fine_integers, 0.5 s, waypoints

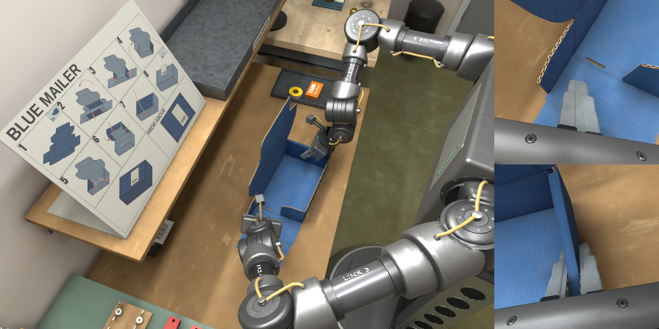R 491 -98 41, 47 3 -88, 6 -100 0, 9. L 508 207 51, 34 -59 -73, -92 -39 -11, 0. Base. Camera 269 705 1073, 29 -52 -80, -87 -50 0
49126,-9829,4113,-30285,-906,-7568,899,50752,20706,5136,21883,-15211,9472,0,0,0,0

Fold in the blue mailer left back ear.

49114,-9771,4135,-30308,-908,-7568,0,56813,23027,5018,20799,-13512,9133,0,-4,0,4
